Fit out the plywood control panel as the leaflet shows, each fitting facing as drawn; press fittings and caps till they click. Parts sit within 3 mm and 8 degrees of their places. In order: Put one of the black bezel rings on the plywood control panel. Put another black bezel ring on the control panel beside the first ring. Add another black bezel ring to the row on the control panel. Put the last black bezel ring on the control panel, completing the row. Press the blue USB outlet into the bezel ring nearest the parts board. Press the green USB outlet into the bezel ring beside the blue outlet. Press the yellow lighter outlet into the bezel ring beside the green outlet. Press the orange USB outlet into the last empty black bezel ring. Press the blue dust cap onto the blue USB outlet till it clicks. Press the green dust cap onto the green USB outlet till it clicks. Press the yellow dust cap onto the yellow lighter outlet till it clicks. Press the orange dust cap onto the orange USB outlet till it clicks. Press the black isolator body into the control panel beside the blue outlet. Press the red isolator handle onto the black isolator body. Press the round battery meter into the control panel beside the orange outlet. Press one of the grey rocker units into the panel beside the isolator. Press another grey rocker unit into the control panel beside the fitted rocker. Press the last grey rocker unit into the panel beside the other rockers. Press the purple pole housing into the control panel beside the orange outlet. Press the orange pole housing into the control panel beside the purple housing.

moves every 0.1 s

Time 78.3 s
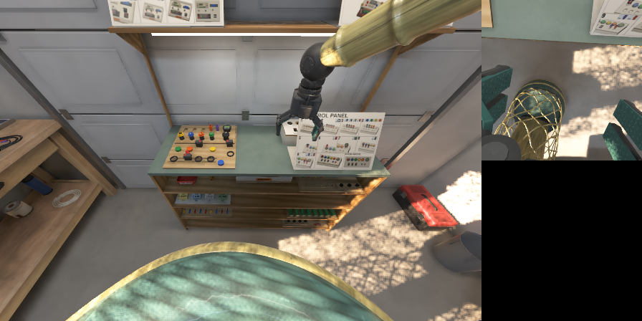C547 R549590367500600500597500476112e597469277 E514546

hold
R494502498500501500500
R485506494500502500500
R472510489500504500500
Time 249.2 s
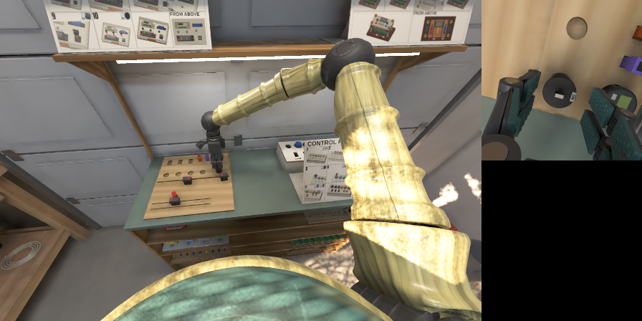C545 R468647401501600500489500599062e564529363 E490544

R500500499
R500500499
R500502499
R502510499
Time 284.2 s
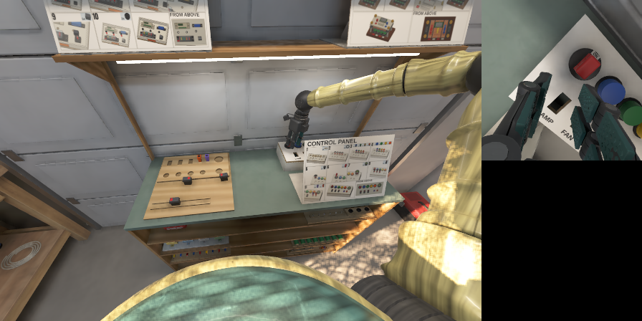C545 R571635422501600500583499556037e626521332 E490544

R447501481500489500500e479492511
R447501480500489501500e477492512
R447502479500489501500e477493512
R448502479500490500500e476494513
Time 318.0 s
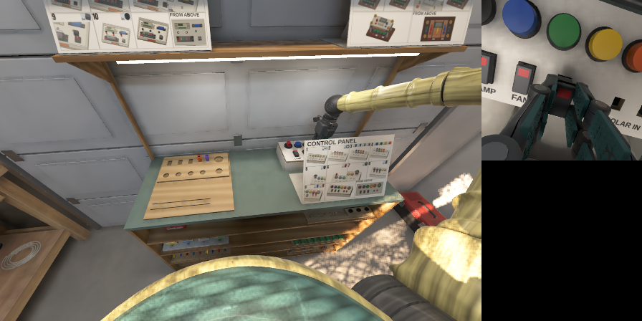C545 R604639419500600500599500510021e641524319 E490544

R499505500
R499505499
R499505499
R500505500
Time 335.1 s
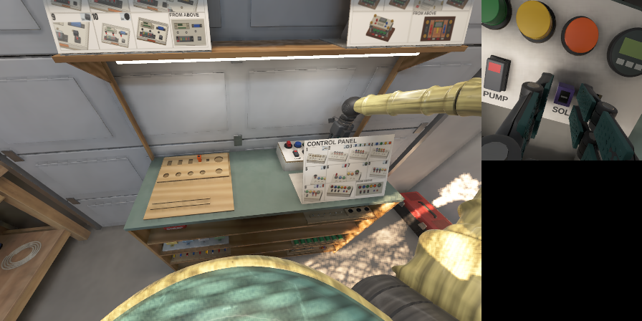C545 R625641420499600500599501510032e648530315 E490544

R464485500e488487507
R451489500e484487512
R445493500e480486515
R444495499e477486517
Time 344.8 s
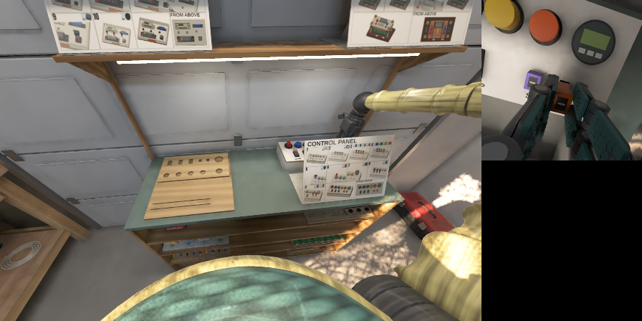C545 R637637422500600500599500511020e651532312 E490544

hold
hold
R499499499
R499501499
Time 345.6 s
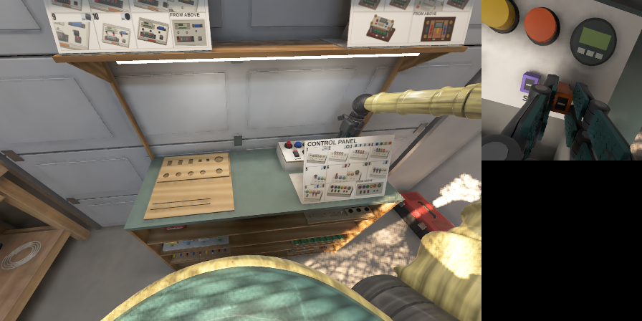C545 R637639422500600500599500510020e651533312 E490544

R499506499
R499508500
R499506500
R499504500
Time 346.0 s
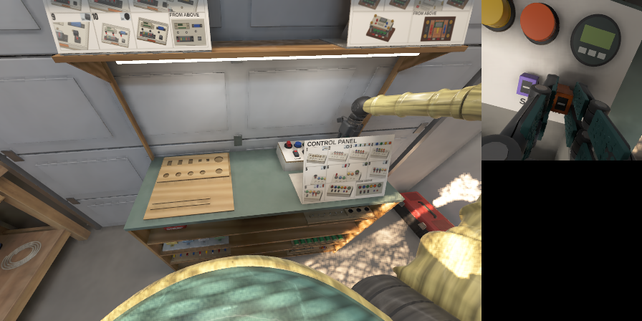C545 R637642421499600500599501510020e651534313 E490544

R499504500
R499505500
R499505500
R499504500
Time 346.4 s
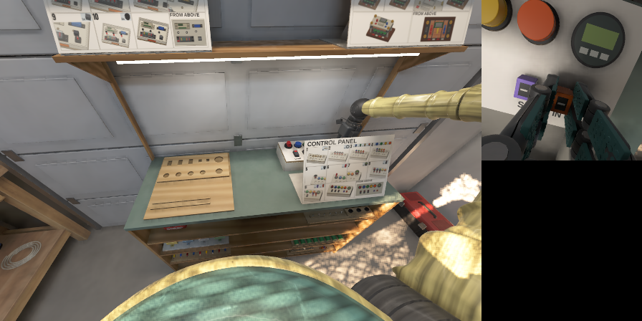C545 R637644422500600500599500510020e650534314 E490544

R499505500
R499505500
R499505500e502505500
R499506500
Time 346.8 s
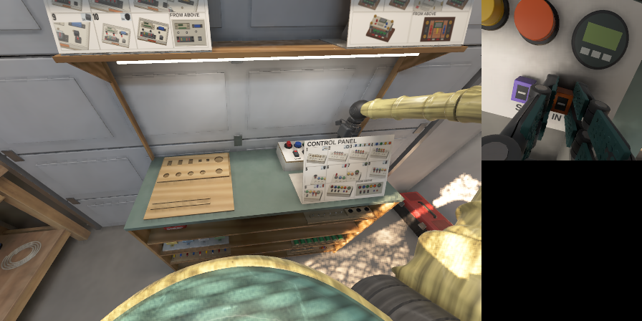C545 R637646422500600500599500510020e650535315 E490544

R499508500
R499511500
R499513500
R499500501
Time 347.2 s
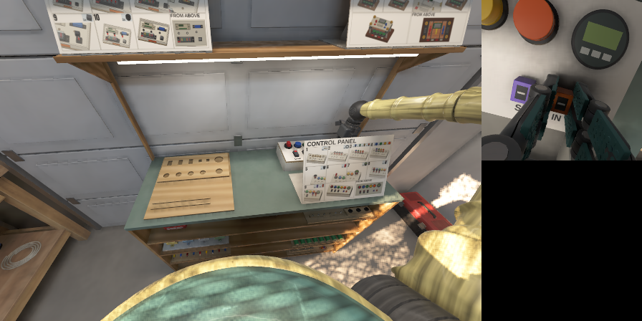C544 R637646422500600500599500510020e650536316 E490544

hold
hold
hold
hold
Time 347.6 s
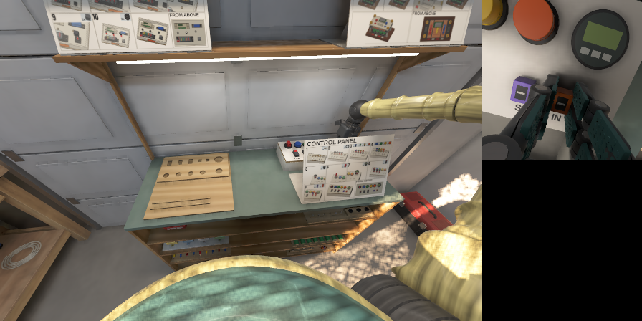C545 R637646422500600500599500510020e650535315 E490544

hold
R499500500500500500500
hold
hold
hold
R499499500
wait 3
R499499500500500500512
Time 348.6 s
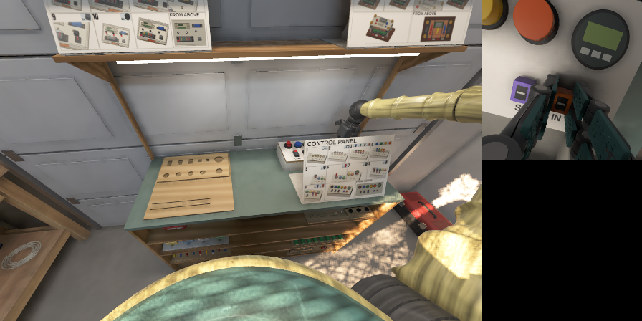C545 R637646422500600499599500510020e650535315 E490544

hold
hold
hold
hold
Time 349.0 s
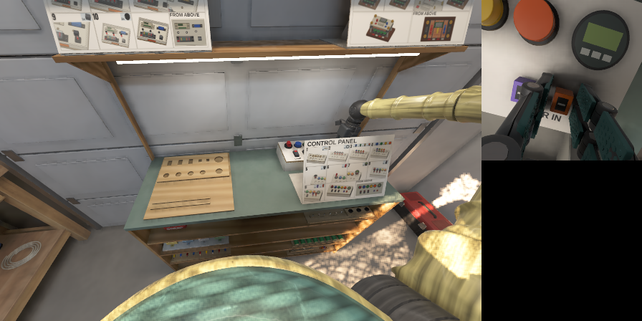C545 R637646422500600499599500510032e650535315 E490544

R499491499501500500500
R499481499
R498472498
R495466499e501489491
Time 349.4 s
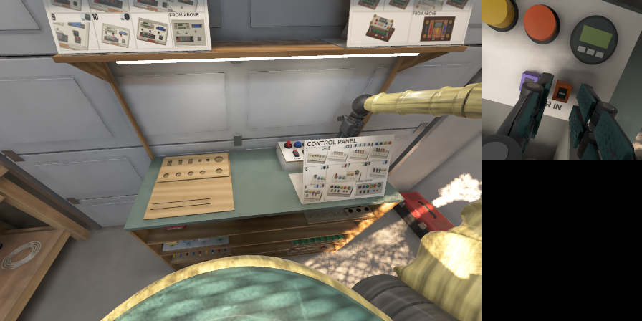C545 R637639421500600500599500510032e650532312 E490544

R486462499e499486492
R475461498e495482494
R463466497e490479499
R455475496499500500540e488481503
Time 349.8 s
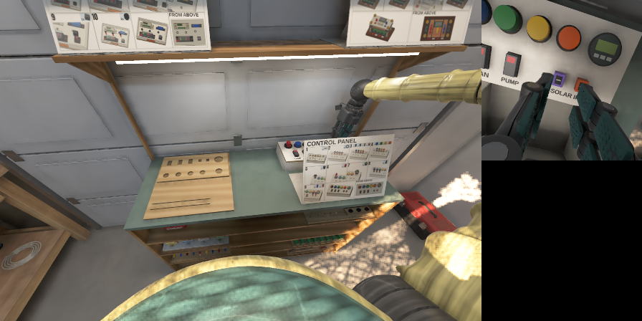C545 R624623421500600500599500510032e648525310 E490544

R453482496499500500540e487483505
R457485496500500500540e487485506
R467489497500500500540
R479493498500500501540
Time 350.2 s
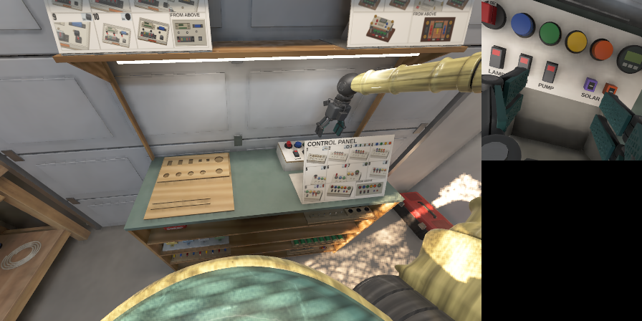C545 R609617420501600500599499510090e643518312 E490544

R489497499500500501526
hold
R499499500
hold
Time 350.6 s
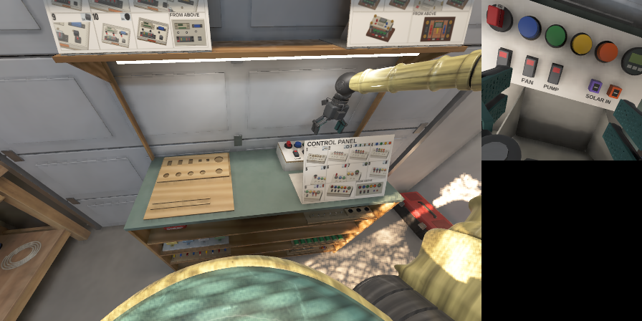C545 R607616420500600500599500510112e642517312 E490544

hold
hold
R500500499
hold
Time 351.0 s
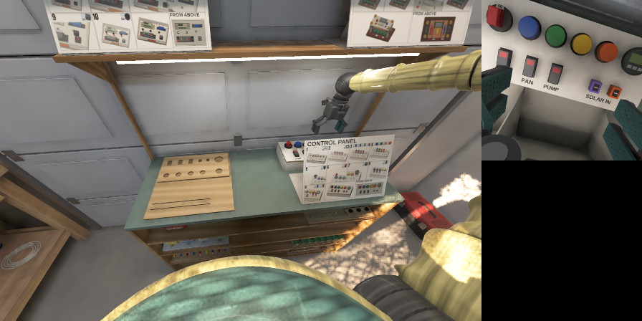C545 R607617420500600500599500510112e642517312 E490544

hold
hold
hold
hold
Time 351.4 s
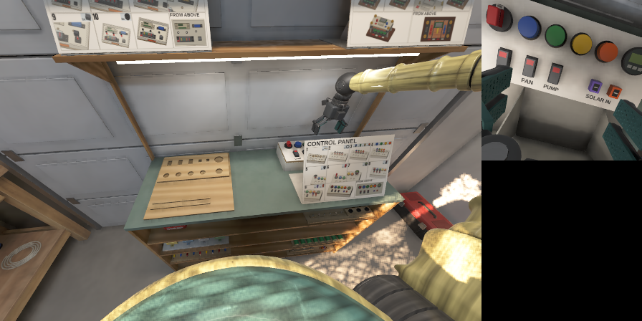C545 R607617420500600500599500510112e642517312 E490544

done
